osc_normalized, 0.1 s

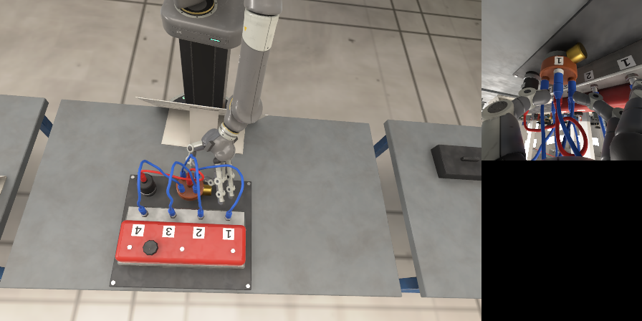R 593 140 131, 53 -36 -77, 58 81 2, 37, tips 0 -31 158, 30 124 157, 0 29 160, -30 125 156. Base. Camera 955 244 1055, -43 2 -90, -18 98 11

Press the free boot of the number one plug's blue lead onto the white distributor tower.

[-0.013, 0.050, 0.037, -0.004, 0.005, 0.002, 0.51, 0.000, 0.000, 0.000, 0.000, 0.000, 0.000, 0.000, 0.000, 0.000, 0.000, 0.000, 0.000, 0.000, 0.000, 0.000]
